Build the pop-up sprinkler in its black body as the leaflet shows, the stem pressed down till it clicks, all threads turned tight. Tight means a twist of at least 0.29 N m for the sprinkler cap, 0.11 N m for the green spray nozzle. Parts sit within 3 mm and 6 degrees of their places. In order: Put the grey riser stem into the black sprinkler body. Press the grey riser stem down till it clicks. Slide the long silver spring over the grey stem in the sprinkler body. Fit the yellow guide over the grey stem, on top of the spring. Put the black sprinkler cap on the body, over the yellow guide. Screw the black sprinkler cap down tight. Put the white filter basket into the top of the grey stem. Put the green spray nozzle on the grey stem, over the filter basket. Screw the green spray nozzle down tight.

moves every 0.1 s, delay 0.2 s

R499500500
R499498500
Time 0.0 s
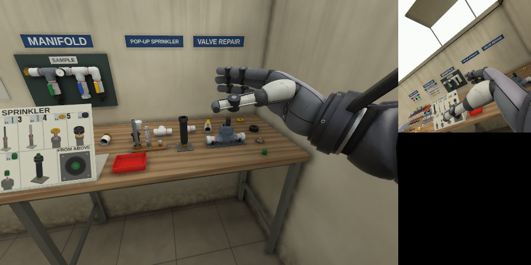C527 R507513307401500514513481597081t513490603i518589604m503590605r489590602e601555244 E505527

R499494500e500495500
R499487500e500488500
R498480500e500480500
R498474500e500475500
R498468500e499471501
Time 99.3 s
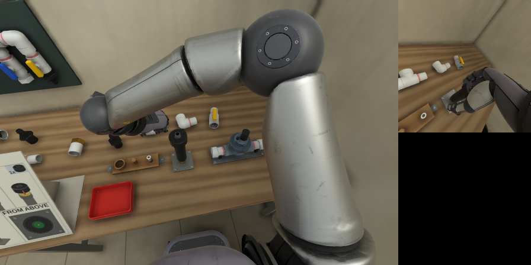C556 R466607324480596520582505557035t513506605i513570605m506537562r491534555e520530296 E491555

R492546486513479510500t500506500i500495500
R496548487513479510500t500504500i500496500
R499548488512480510500t500504500
R497546492509484508500t500504500
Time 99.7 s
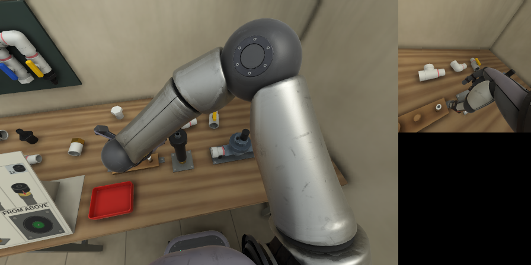C556 R461621320464589528566503575028t513511604i513565605m506537562r491534555e515533296 E491555

R494543497506489505500t500502500i500498500e486537515
R493532500t500510499i500489498m500500499r500500499e492534515
Rt500502500i500498500m500500501r500500501
R498507501501499501500i500503500
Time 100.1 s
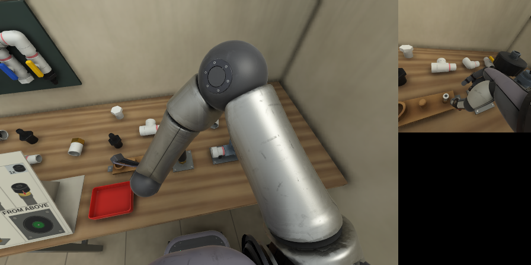C556 R460635318452583530553500585023t513514604i513562605m506537562r491534555e510543300 E491555

Rr500500501
hold
hold
R496506502t500501500i500498500
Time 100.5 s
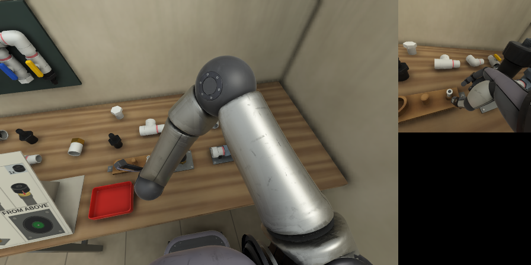C556 R459639318451582530551500586021t513517604i513562605m506537563r491534556e509545301 E491555

R493511505t500504500i500497500m500500499r500500499e498515505
R490516507t500508499i500494499m500500497r500500498e497521507
R489518508t500504500i500496500m499500500r501500500e499525509
R489517507t499500500i500501500r500500501e500525509
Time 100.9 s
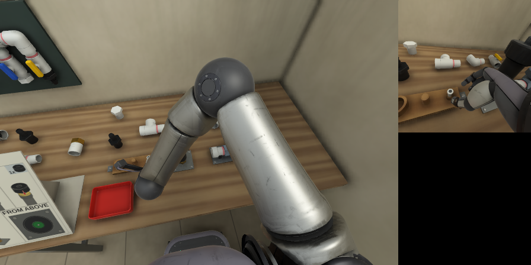C556 R458641319451582530551500586018t513519604i513561605m506537562r491534555e509548302 E491555

R491515506t500503500i500498500m500499500r500501500e501523508
R494510504t500502500i500498500m500500501r500500501
R496506502t500504500
Rt500504500i500497500m500500501
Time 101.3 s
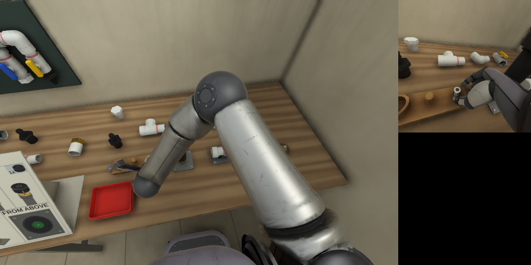C556 R454646322451582530551500586012t513522604i513558605m505536562r492534555e509556305 E491555

hold
Rt500504500i500497500
Rt500504500i500497500r500500499
hold
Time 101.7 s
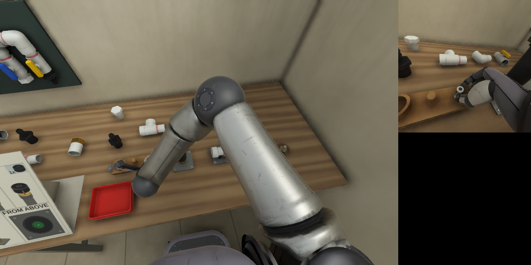C556 R454647322451582530552500586007t513527604i513555605m505536563r492534556e509557305 E491555

Rt500504500i500497500
Rt500504500i500497500
Rt500502500i500497500
Rt500501500i499500500
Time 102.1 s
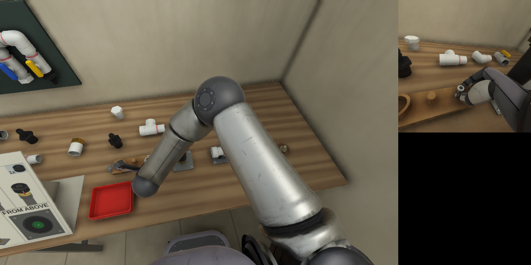C556 R454647322451582530551500586002t513530605i513552605m505536563r492534555e509557305 E491555

Rt500505498i500497499m500500499
Rt500508497i501494498m500500497r500500498
hold
R501500500m500500497r500500497
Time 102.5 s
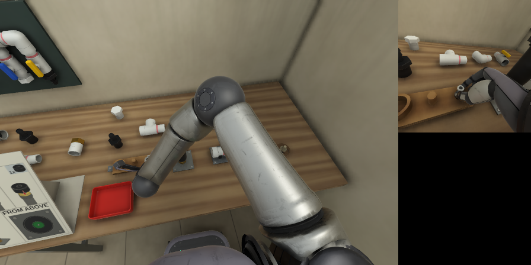C556 R454647322451582530551500586000t513531604i513551605m505536562r492534555e509557305 E491555

R501500501m500500497
Rr500500498
Rm500500497r500500498
hold
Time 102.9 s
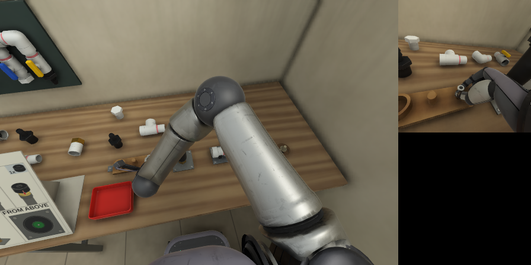C556 R454647322451582530551500586000t513532604i513550605m505537558r492534552e509557305 E491555

Rm500500497r500501498
hold
hold
R500487500
R500472501500502500500m500501500r500501499
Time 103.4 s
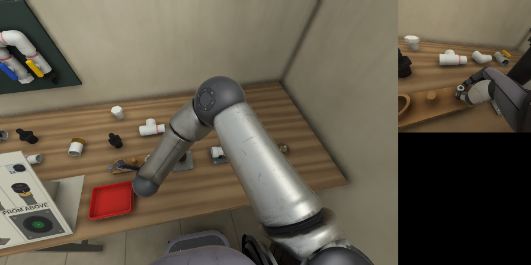C556 R454647322451582530551500586000t513531604i513550605m505537555r492535549e509557305 E491555

R499453503500504500500
R500440504500507500500
R503430504500510500500
R508427502500511500500
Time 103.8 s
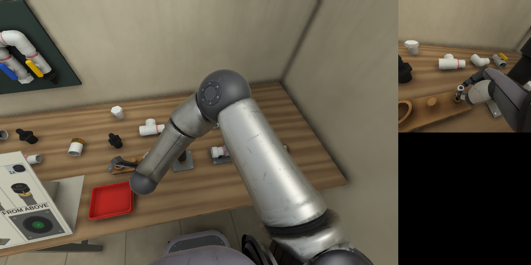C556 R454638323452582531554500584000t513532604i513550605m505537554r492535548e512549304 E491555

R517427498500512500500
R526431495500512500500
R538438491500512500500
R548446487500511500500
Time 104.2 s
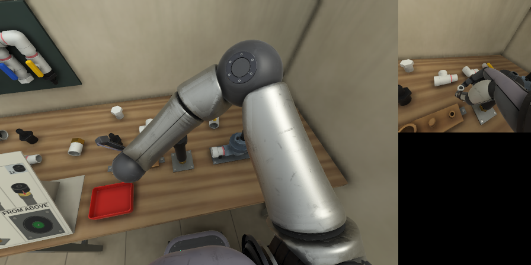C556 R457616324456582537564500577000t513532604i513550605m505538554r492536548e521535300 E491555

R558459484500512500500
R563473483501511500500e552482487
R557490488501511499500
R544503494500509499500
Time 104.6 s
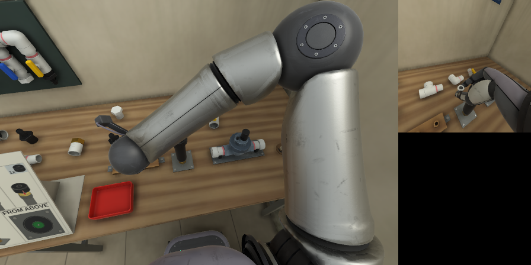C556 R472599320460582542573500569000t513532604i513550605m505538554r492536548e537525295 E491555

R527508499
hold
hold
hold
